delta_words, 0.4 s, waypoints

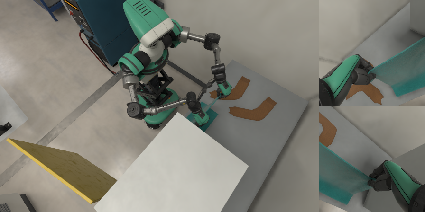R 202 919 304, -7 99 7, 75 10 -66, 0, tips 15 41 125, 21 51 126, 4 49 126, -12 48 122, -27 49 110. L 348 926 469, -7 100 6, -75 -10 66, 0, tips 14 -45 123, 22 -52 126, 3 -51 127, -12 -47 122, -28 -49 110. Base. Camera 1993, -5 91 40, 100 5 0

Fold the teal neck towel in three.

R right 49 down 58 near 44 tipaway 0 open 1t507544472i497474486m502486492 L right 50 down 57 near 43 tipright 1t507460474i496527486m503517490r500499500l500500500 B500500500
